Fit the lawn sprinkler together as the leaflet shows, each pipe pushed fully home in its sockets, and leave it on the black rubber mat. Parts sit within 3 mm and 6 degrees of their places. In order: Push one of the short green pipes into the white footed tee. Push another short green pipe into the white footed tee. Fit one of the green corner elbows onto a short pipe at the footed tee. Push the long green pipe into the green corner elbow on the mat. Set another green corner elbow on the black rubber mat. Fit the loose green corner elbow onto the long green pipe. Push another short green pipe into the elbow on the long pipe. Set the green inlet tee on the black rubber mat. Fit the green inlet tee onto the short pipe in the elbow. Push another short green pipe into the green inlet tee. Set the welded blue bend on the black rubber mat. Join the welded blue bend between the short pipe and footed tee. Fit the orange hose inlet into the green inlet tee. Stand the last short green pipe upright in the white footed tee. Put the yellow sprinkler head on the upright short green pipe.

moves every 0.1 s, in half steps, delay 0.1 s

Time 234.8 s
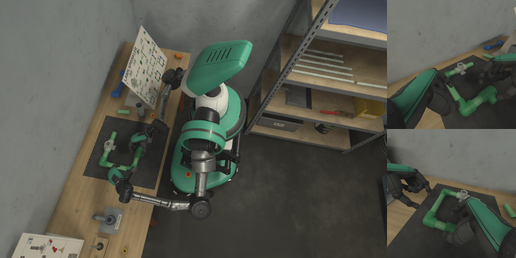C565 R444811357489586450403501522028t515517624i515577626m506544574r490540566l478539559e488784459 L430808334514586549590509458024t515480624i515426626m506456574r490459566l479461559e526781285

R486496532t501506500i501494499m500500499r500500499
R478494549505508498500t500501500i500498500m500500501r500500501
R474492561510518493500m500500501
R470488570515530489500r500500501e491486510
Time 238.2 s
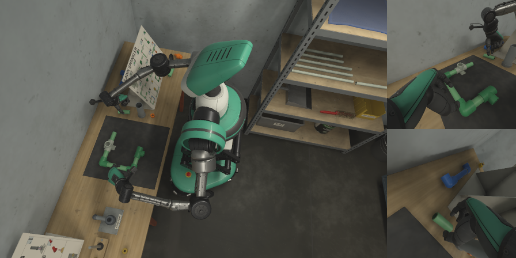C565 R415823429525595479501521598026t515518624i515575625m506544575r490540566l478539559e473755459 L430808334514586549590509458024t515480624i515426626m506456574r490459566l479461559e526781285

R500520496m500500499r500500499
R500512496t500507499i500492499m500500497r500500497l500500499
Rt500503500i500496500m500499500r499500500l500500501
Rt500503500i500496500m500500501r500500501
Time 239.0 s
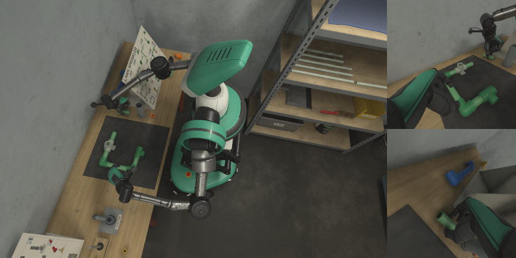C565 R415828428524595479501521598013t515526624i515565625m507544574r490540566l478539560e474757457 L430808334514586549590509458024t515480624i515426626m506456574r490459566l479461559e526781285

Rt500499500i500499500
Rt500503499i500495498m500500499r500500499l501500499
Rt500509498i501491497m500500497r500500497l501500497
Rt501513497i502489496
Ri502490497m500500497r500500497l501500497
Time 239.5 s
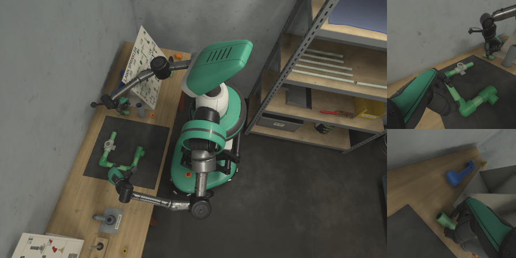C565 R415828428524595479501521598012t515527624i515562625m507544573r490540565l479539559e474757457 L430808334514586549590509458024t515480624i515426626m506456574r490459566l479461559e526781285

Rm500500497r500500497
Ri501490497m500500497r500500497l500500498
Rm500500497r500500497l500500498
R500496500m500500497r500500497l500500498 L499500503
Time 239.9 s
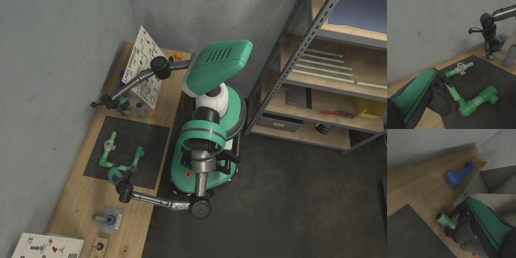C565 R415828428524595479501521598011t515528624i516562625m507544569r490540561l479539555e474757457 L430808334514586549590509458024t515480624i515426626m506456574r490459566l479461559e526781285

R500482500 L494498516
R501466497500498500500m500500497r500501498l500501498 L484496533
R503452486502490499500 L472496556
R506444469506478499500 L466498572
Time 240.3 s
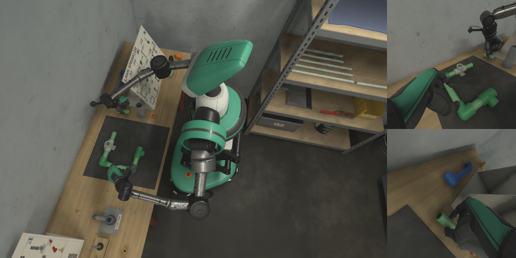C565 R415824428524595480500521598011t515528624i515562625m507544566r491540558l479540553e473756458 L428807337514586549590509458024t515480624i515426626m506456574r490459566l479461559e524781285

R513452444512464501500m500501498r499501499l500501499e491470480 L464498572
R520464426514452503500e493472468 L467498565
R528478420515446504500e495482469 L475498548
R534486424516442506500r500501499l500501499e499486477 L483496531
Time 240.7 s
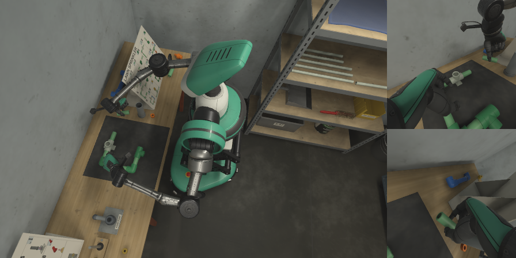C565 R418815418527596493477514596011t515528624i515562625m507545563r490541557l478541552e472750454 L421807351515586549590508458024t515480624i515426626m506456574r490459566l479461559e513781286

R545496432514442507500 L492498517
R550500439512442508500e501510497
R556504443511440510500e504530505 L501500502
R559508446511440510500e507536506 L503500501498500501500
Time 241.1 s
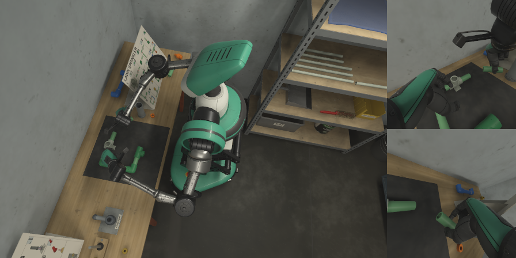C565 R426813404520597513438502579011t515528624i515562625m507545563r490542556l478542551e472749451 L419807356514586549590509458024t515480624i515426626m506456574r490459566l479461559e509782288

R563510449510442513500e510542507
R565514450508444514500e513550505 L500500500500500500500
R563518450506450513500e515554500
R557522451505458511500e518552492 L500498500
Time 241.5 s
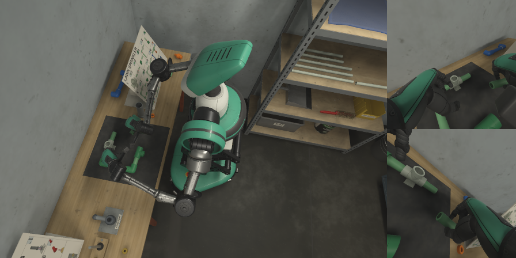C565 R438815393502597526411490545011t515528624i515562625m507545563r490542556l478542551e474758453 L419807356514586548590509458024t515480624i515426626m506456574r490459566l479461559e510782288

R544532457503470507500e522556486
R530536463502480504500e526556484
R515536474501490502500e524550485
R504528485e521538489
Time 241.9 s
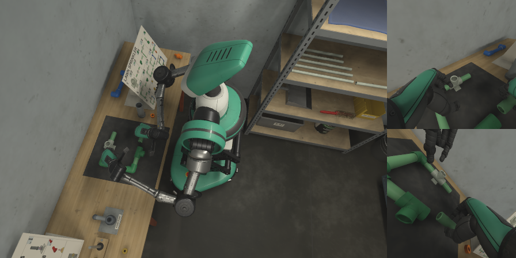C565 R447821384490596527404483523011t515528624i515562625m507545563r490542556l478542551e478769450 L419807356514586549590509458024t515480624i515426626m506456574r490459566l479461559e510782288

R499516494e513522494
R499506498
hold
hold
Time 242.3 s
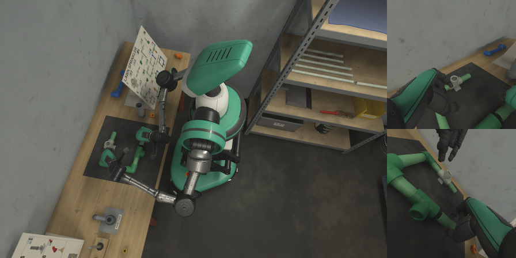C565 R448825382489596527404483521011t515528624i515562625m507545563r490542556l478542551e481775448 L419807356514586549590509458024t515480624i515426626m506456574r490459566l479461559e510782288

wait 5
R498500495498500501500
R495502489496502502500e508512492
R497502488e511518491
R498500490e511516491
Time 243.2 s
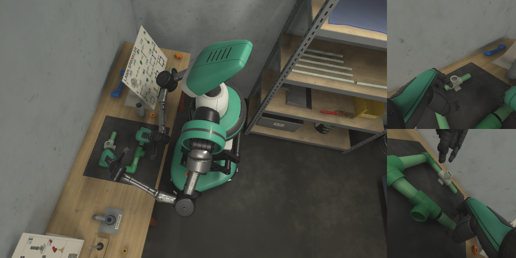C565 R447825381489596526404483522011t515528624i515562625m507545563r490542556l478542551e482775448 L419807356514586549590509458024t515480624i515426626m506456574r490459566l479461559e510782288

R500498489e509512492
R500498489e509512492
R498500490e509512492
R499500492e508510492
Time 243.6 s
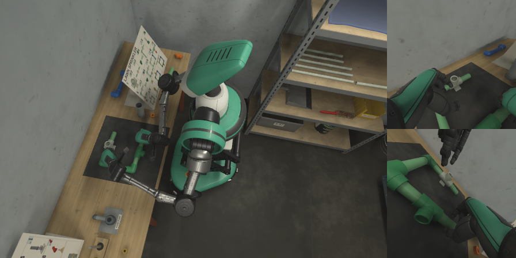C565 R447825379489596526404483523011t515528624i515562625m507545563r490542556l478542551e484779446 L419807356514586549590509458024t515480624i515426626m506456574r490459566l479461559e510782288

Re505506496
hold
hold
hold
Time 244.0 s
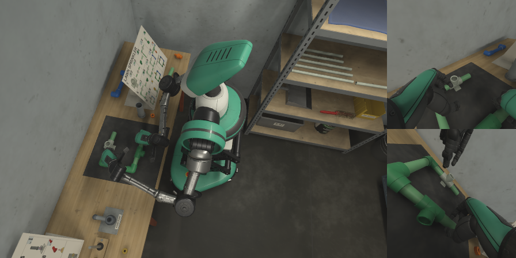C565 R447825378489596526404483523011t515528624i515562625m507545563r490542556l478542551e485780444 L419807356514586549590509458024t515480624i515426626m506456574r490459566l479461559e510782288

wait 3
R498500495
R497500488
R498498486
R499498487
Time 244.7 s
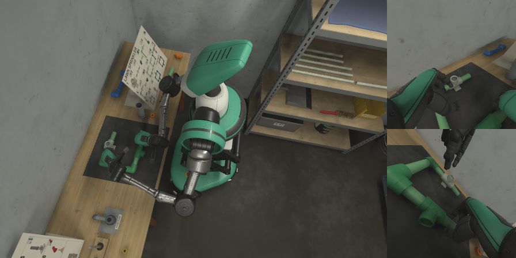C565 R446825376489596526404483523011t515528624i515562625m507545563r490542556l478542551e485780443 L419807356514586549590509458024t515480624i515426626m506456574r490459566l479461559e510782288

hold
R498500496
hold
hold
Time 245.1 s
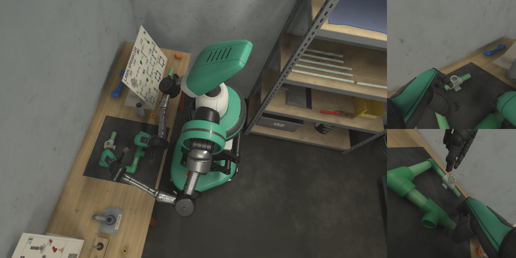C565 R446825375489596526404483523011t515528624i515562625m507545563r490542556l478542551e485780442 L419807356514586549590509458024t515480624i515426626m506456574r490459566l479461559e510782288

Rt502512497r500501500
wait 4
Rt501506499i501495499
Rt499500500i500499500
Rt500499500i500501500
Rt500498500i500501500
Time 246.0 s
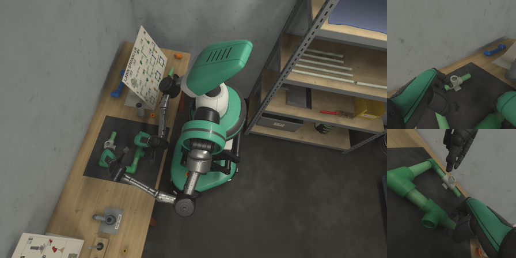C565 R446825375489596526404483523013t515527624i515563625m507545563r490543556l478542551e485780441 L419807356514586549590509458024t515480624i515426626m506456574r490459566l479461559e510782288

Rt500498500i500502500
Rt500498500i500503500
Rt501498500i500505500m500499503r500499502l500499501
Ri500505500m500499507r500498504l501497503
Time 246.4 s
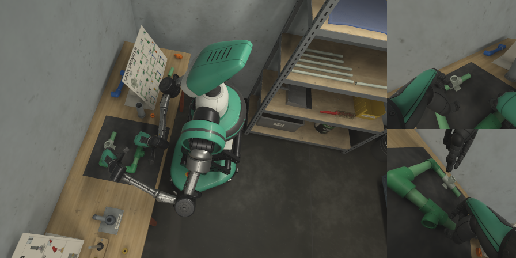C565 R446825375489596526404483523017t514524624i515566625m507545563r490543556l478542551e485780441 L419807356514586549590509458024t515480624i515426626m506456574r490459566l479461559e510782288

Rm500498507r500499503l500499504
Rt500499500i500502500m499500506r500499506l500499503
R503490501t500496500i500504500m499500505l501499505 L498498510t500504500i500496500
R504476500m500500502r500499505 L495498524
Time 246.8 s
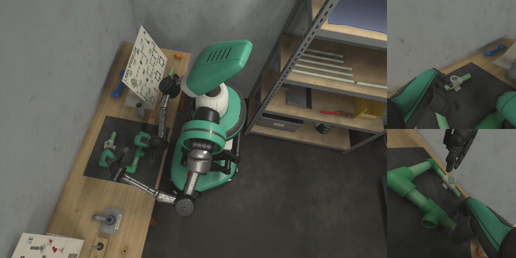C565 R446825375489596526404483523020t515523624i515571625m506543571r490541562l478540555e485780441 L419807356514586549590509458024t515480624i515426626m506456574r490459566l479461559e510782288

R507458506498498501500m500500502r500500502l501500503 L488496542498504501500
R511442515494496501500r500500502 L483494562493508503500
R512432536487494501500l500500501 L480492579487516506500
R509430566483490501500e489488594 L476492596482526510500
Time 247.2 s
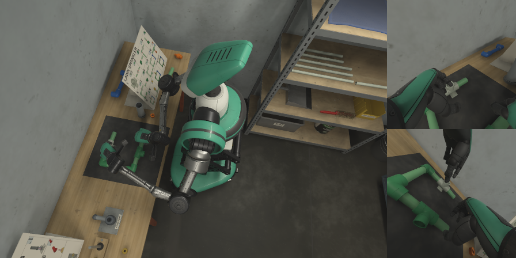C565 R448815376488597522404483521024t515520624i515574625m506543574r490540566l479539559e484778444 L416806366515588545588508454029t515484624i515422626m506456574r490459566l479461559e503783291

R508434588478488501500e498490625 L474490601480532513500
R507444600474486500500e518492641 L476490600476534515500
R504454605471484499500e540494651 L479490597477536517500
R504458605470484500500e561488655 L479490592478538520500
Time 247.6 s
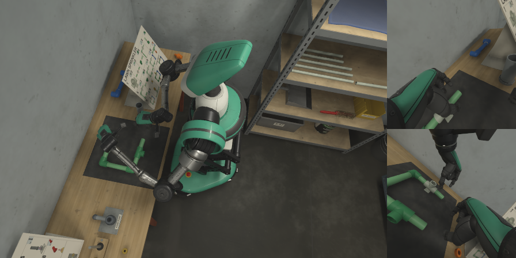C565 R449803394485599504402485515024t515520624i515574625m506543574r490540566l479539559e484776468 L411805386515595526574507433029t515484624i515422626m506456574r490459566l479461559e486785304

R504460603470484500500e582480652 L480492589479540522500
R503462601469482498500e601468646 L481490587480540524500
R504462603471482498500e618454636 L484492588482540528500
R504462603470484496500e632436621 L483494586484540529500
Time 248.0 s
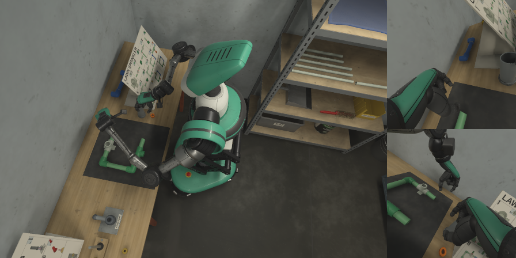C565 R450794415487597480401487505024t515520624i515574625m506543574r490540566l479539559e500772500 L406803404505600508550505414029t515484624i515422626m506456574r490459566l479461559e472782319

R502460604470484496500e638416601 L482492584486540528500
R503462606472484495500e640402581 L484492583489540529500
R504462603474486496500 L485494585491540530500
R501462598477490497500 L483494586494540531500
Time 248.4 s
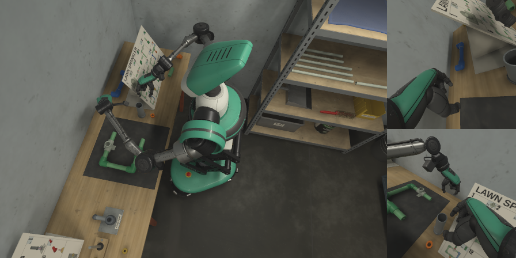C565 R451786436493591460401490495024t515520624i515574625m506543574r490540566l479539559e528756522 L402802422485599499521503402029t515484624i515422626m506456574r490459566l479461559e464777334

R499466588481492497500 L481498587496538530500
R499470572488496499500 L483502590498536529500
R500476555495498498500 L486510589500534526500
R502484539497498499500 L493522584501530523500
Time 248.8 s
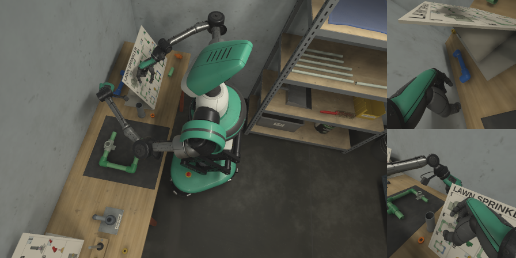C565 R451779452496586450401491492024t515520624i515574625m506543574r490540566l479539559e547740526 L397802441464593503493500400029t515484624i515422626m506456574r490459566l479461559e461772349

R501490522 L498532571502522519500
R501496508 L506542554503514512500
L510540537503508507500
L511534521
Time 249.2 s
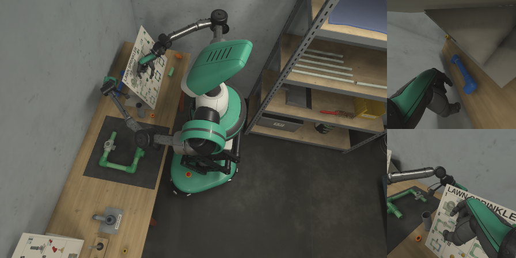C565 R451777457497586449401491491024t515520624i515574625m506543574r490540566l479539559e550737526 L397809455455589510478499402029t515484624i515422626m506456574r490459566l479461559e462770361

L507520510e502502504
L503510503e497498499
L500500500
hold
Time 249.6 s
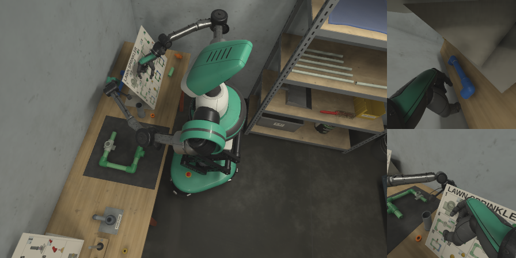C565 R451777457497586449401491491024t515520624i515574625m506543574r490540566l479539559e550737526 L398812457454588510478500403029t515484624i515422626m506456574r490459566l479461559e463771363

hold
hold
hold
L500500500
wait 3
L498516505e500496504
L495536509e499492512
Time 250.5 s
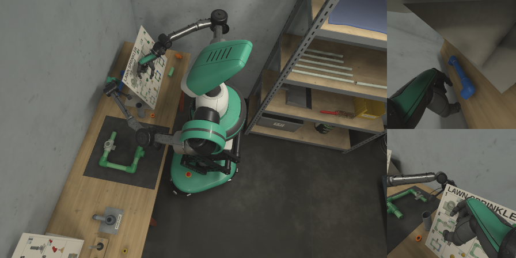C565 R451777457497586449401491491024t515520624i515574625m506543574r490540566l479539559e550737526 L398813457454588511478500403029t515484624i515422626m506456574r490459566l479461559e463771363

L492548508e501490517
L490548507e503490521
L491540504e502490519
L493530503t500497500i499503500e503492516
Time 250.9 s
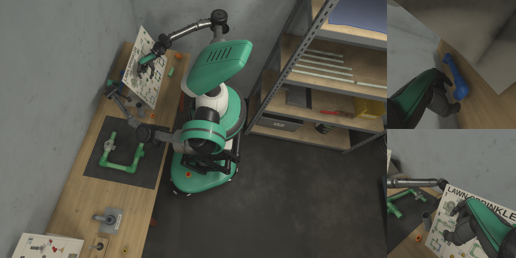C565 R451777457497586449401491491024t515520624i515574625m506543574r490540566l479539559e550737526 L396822459454588510478500403029t515484624i515422626m506456574r490459566l479461559e463769367

L494518501t500495500i500504500e500492511
L498512501t501491499i501508499m500500497r500500497l500500498e501494506
L500506500t501487498i501512498
Lt501487498i501512498m500500497r500500497l501500497
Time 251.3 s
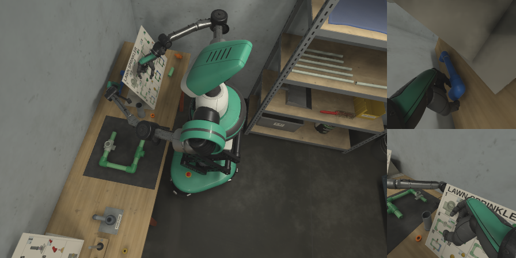C565 R451777457497586449401491491024t515520624i515574625m506543574r490540566l479539559e550737526 L395826459454588510478500403020t515477624i515428625m506456572r490459565l479461558e463767369

Lt500493499i500507499m500500497r500500497
Lt500498500i500503500m500500497l501499498
Lm500500497r500500497l500500498
Lt501495499i501506499m500500497l500500498
Lr500499498l500499498
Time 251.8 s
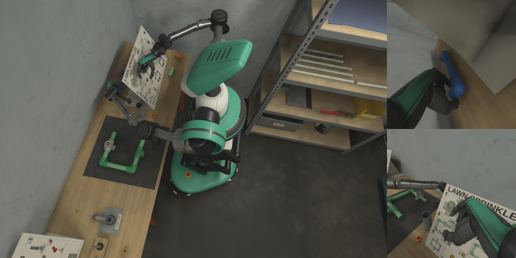C565 R451777457497586449401491491024t515520624i515574625m506543574r490540566l479539559e550737526 L395826459454588510478500403017t515475624i515430625m506456568r490459560l479460555e463767369

Lt501494499m500499498r500499498
L499498498t500494499i501507499
L494486492t500493499r500499499l500500499
L491468484500498500500m500500499r500499499e483486470
L493452470500492500500r500499499e473480444
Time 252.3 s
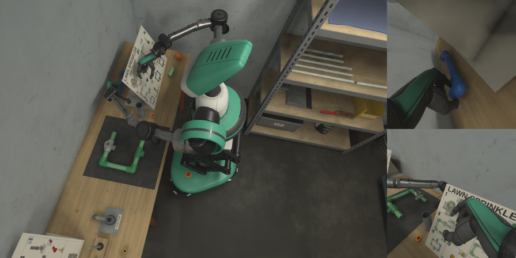C565 R451777457497586449401491491024t515520624i515574625m506543574r490540566l479539559e550737526 L394825458454588510478500402017t515475624i516430625m506455565r490458558l478459552e463767369

L502444454500484500500i500508498m500500499r500499499l500499499
L519442433500474500500t502492498
L535450419500466500500t502491498i501510498m500500499r499499499e489504385
L546460416502460499500t502489498i502510498
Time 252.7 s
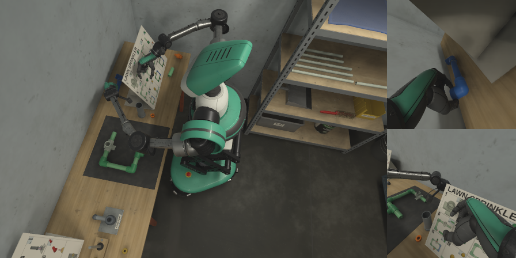C565 R451777457497586449401491491024t515520624i515574625m506543574r490540566l479539559e550737526 L396814447453588503492499400016t515474624i515431625m506455564r490457557l478458551e457764352

L550466419502456499500t501489497i502512497r500500499
L551472423499454498500
L553478427499452498500m500499499
L551480427499450498500
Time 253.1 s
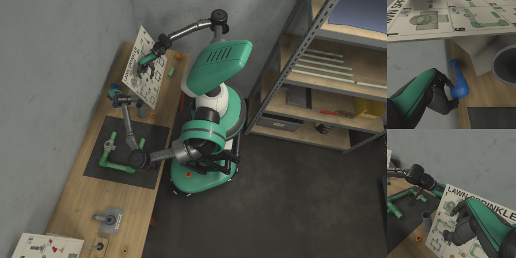C565 R451777457497586449401491491024t515520624i515574625m506543574r490540566l479539559e550737526 L407807429454588489523500403015t515473624i516431625m506455563r490457556l478458551e459766332

L551480427500448500500
L549478428500448500500
L549480428497448499500
L549480428497450499500
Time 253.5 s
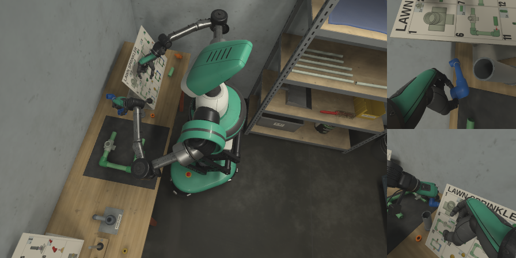C565 R451777457497586449401491491024t515520624i515574625m506543574r490540566l479539559e550737526 L418803413461588474557501418015t514473624i516431625m506455562r490457556l478458551e463769322

L552480429499450498500t503489498e505494481
L558484429499450498500e504492483
L564490433497450499500
L574504446497452499500
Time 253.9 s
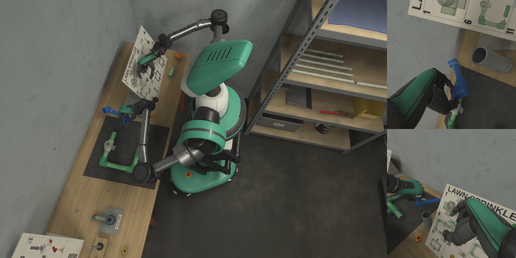C565 R451777457497586449401491491024t515520624i515574625m506543574r490540566l479539559e550737526 L430800398472589463582501443015t515473624i516431625m506455562r490457556l478458551e464768317

L583518466497456499500e501520522
L580538493498462496500e468468536
L567554508499468498500e445422550
L540562507497476499500e461446545
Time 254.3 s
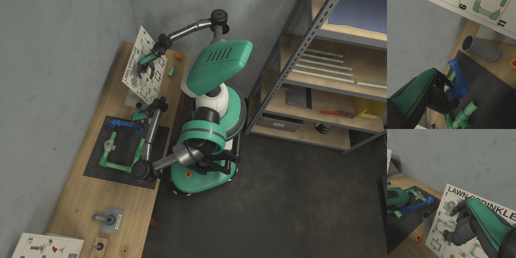C565 R451777456497586449401491491024t515520624i515574625m506543574r490540566l479539559e550737526 L447805392485589457595501469015t516473624i516431625m506455562r490457556l478458551e463769320

L519562503497484499500e489496531
L507550501
L502534499
L502518499
